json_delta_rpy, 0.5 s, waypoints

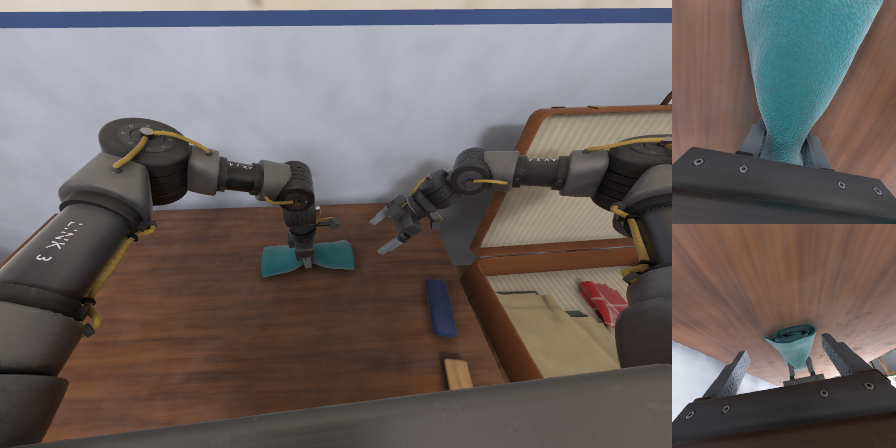R 523 -174 206, 1 62 -79, -100 1 0, 100. L 511 40 138, 2 0 -100, -100 1 -2, 41. Base. Head -6 49. Camera 128 -8 723, 66 -7 -75, -10 -100 0

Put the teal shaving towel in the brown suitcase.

{"left": {"position": {"x": -0.8, "y": 0.3, "z": 2.6}, "grip": 0.32}}
